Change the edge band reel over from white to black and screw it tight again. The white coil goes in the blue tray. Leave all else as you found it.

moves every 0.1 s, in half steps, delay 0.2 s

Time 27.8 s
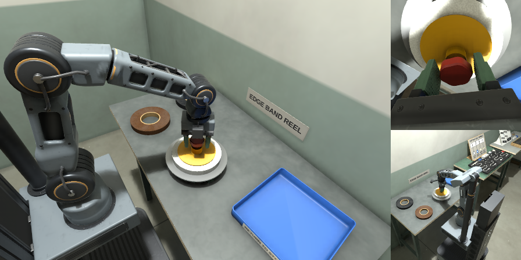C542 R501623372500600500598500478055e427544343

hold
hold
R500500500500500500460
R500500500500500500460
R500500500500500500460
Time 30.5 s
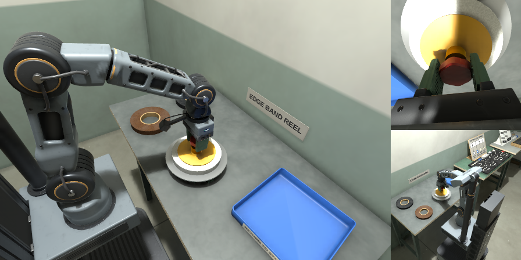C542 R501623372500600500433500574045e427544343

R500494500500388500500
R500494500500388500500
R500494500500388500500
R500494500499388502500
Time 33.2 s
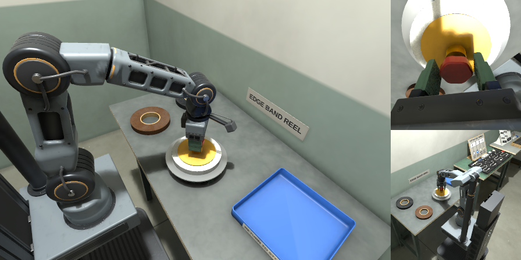C542 R501622372500600500452500412055e427544343

R498500499500612500500
R500500500500610500500
R500500500499610502500
R500500500499612502500
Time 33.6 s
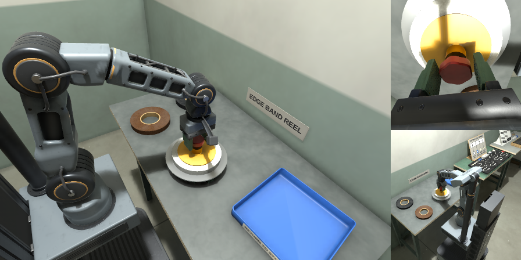C542 R501623372500600500404500473055e427544343

R500500500500612500500
R500500500500612500500
R500500500500612500500
R500500500500612500500
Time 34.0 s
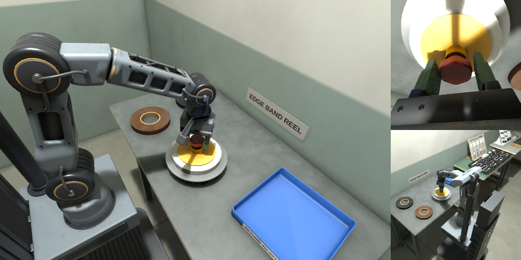C542 R501623372500600500409500542055e427544343

R500500500500612500500
R500502500500612500500
R500502500500612500500
R500500500499610502500
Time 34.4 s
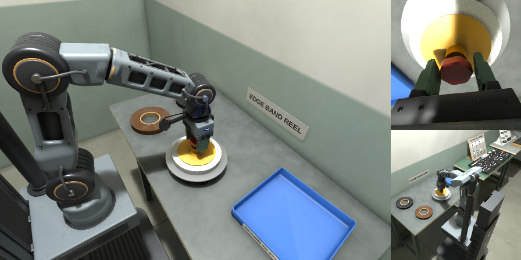C542 R501623372500600500478500597055e427544343

R500500500500610500500
R500500500500612500500
R500500500500612500500
R500500500500612500500
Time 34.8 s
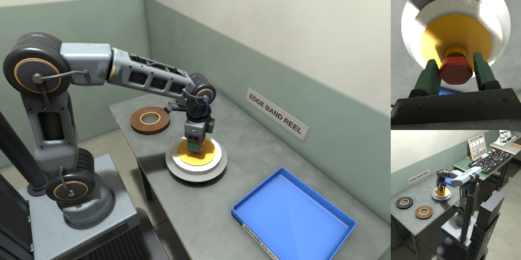C542 R500623372500600500554500584055e427544343

R500500500500610500500
R500500500500612500500
R500500500500612500500
R500502500500612500500
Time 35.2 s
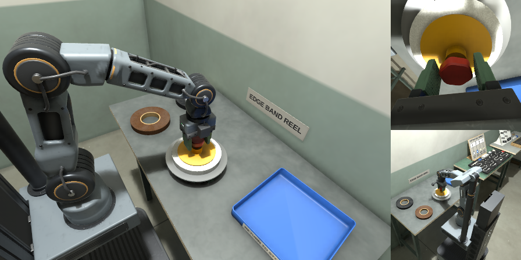C542 R500623372500600500598500519055e427544343

R500500500500588500500
R500500500500544500500
hold
hold
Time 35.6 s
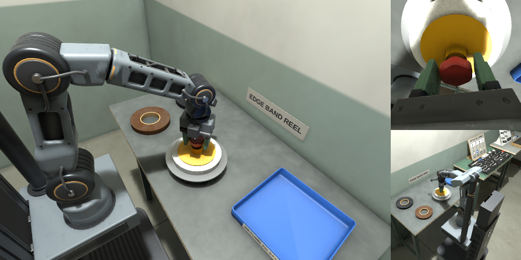C542 R501623372500600500592500460055e427544343

R500500500500500500460
R500500500500500500460
R500500500500500500460
hold
R500500500500500500460
